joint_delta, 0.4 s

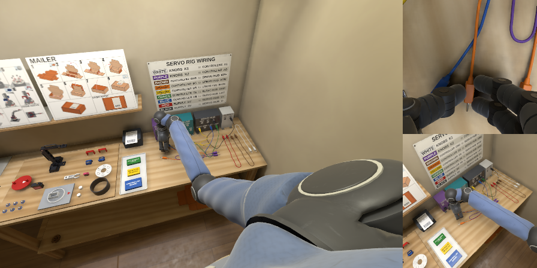R joints 32 2 11 63 -41 -97 -112, 909 -288 26, 1 0 -100, -79 61 0, 7, tips 0 -16 176, 15 14 177, -15 13 178. Torso joints 926. Base. Head -34 45. Camera 125 -50 944, 59 -39 -71, -55 -83 0

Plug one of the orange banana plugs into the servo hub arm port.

R495488528549532452550493t500517493i500486495m500487495 E501500
